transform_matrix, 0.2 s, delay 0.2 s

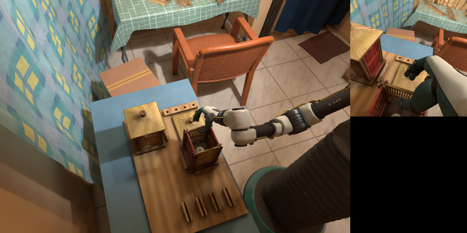R 534 -430 220, 44 -5 -90, -18 -98 -3, 46, tips 15 16 124, 24 77 125, 7 77 125, -10 40 66, -21 39 59. Base. Camera 844 -23 1100, -23 -47 -85, -91 42 1
matrix: 0.881 -0.176 0.440 0.534 -0.172 -0.984 -0.048 -0.430 0.442 -0.033 -0.897 0.220; gripper: 0.046; thumb: 0.015 0.016 0.124; index: 0.024 0.077 0.125; middle: 0.007 0.077 0.125; ring: -0.010 0.040 0.066; little: -0.021 0.039 0.059
base: 0.000 0.000 0.000

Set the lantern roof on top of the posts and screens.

matrix: 0.892 -0.015 0.452 0.519 -0.023 -1.000 0.011 -0.483 0.452 -0.020 -0.892 0.228; gripper: 0.047; thumb: 0.016 0.016 0.124
